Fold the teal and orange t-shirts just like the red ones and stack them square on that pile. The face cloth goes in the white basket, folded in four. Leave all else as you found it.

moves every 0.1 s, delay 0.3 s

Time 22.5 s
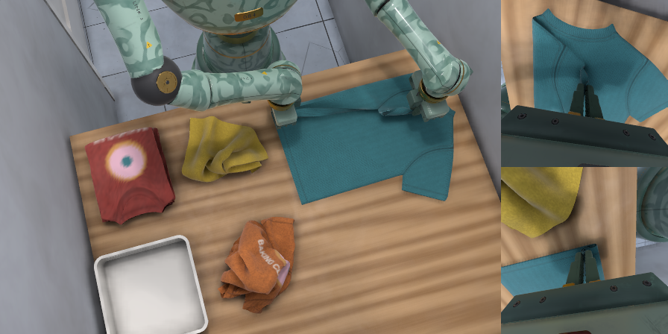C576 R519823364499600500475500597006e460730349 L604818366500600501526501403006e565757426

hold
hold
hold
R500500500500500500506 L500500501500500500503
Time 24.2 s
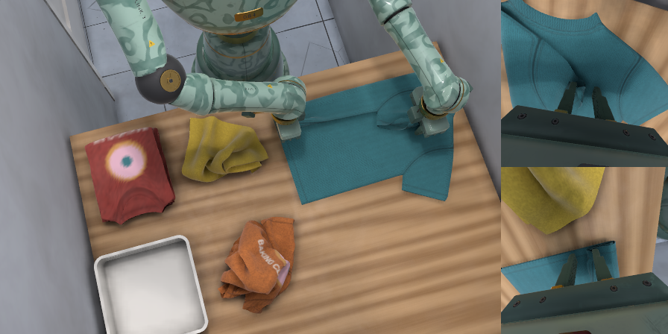C576 R522825356500600500475500597030e462729350 L606824358500600501526501403031e570754418

R505485484 L506485484
R504478485 L507479486
R502478489 L506479490
R502481492 L504482493
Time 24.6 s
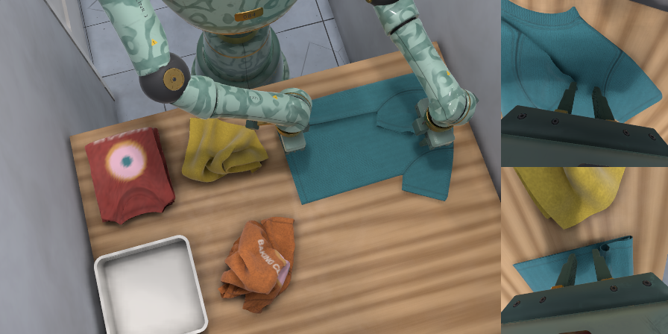C576 R524823348500600500475500597030e464728349 L608822349500600501526501403031e573752411

R501490496 L502490496
R500496499
hold
hold
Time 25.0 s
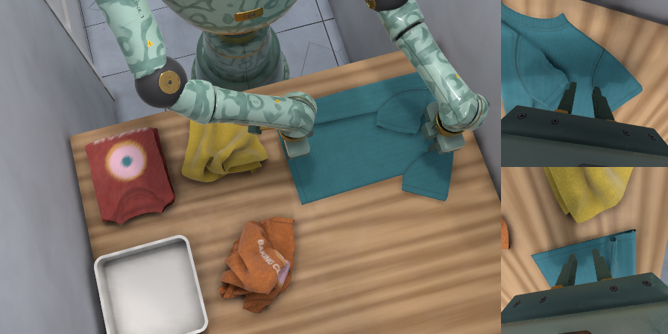C576 R526815343500600500475500597030e463722345 L610814345500600500526500403031e573750406

hold
R502491494 L502491494
R505481486 L504481486
R508470477 L507470477
R509463471 L509463471
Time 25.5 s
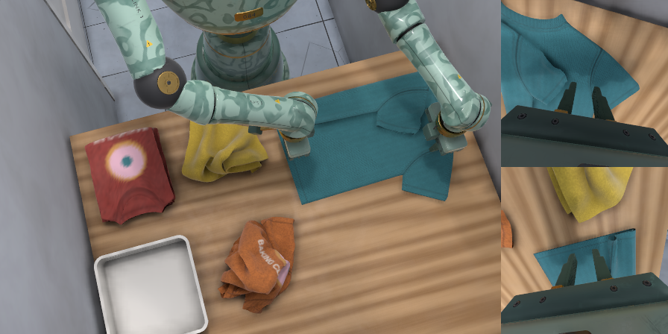C576 R526814343500600500475500597030e463722344 L610813344500600500526500403031e573750406

R510458468 L510458467
R510457468500500500503 L510457467
R510457468 L510457467499501500500
R510459470 L510459469e514469472
